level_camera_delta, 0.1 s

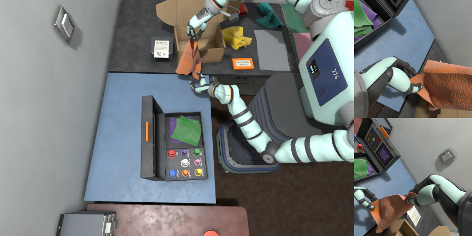R 81 559 566, 0 100 0, -96 0 -27, 0, tips 11 34 105, 18 38 104, 4 41 106. L 100 752 527, -28 10 95, 64 -72 27, 21, tips 13 -21 104, 18 -55 105, 4 -55 105. Base. Camera 870, 2 92 39, 100 -2 0

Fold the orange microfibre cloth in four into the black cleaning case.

R500500500t505528486i497486492m500490494 L500500500500500500492t500496500i500505500m500505500 B500500500
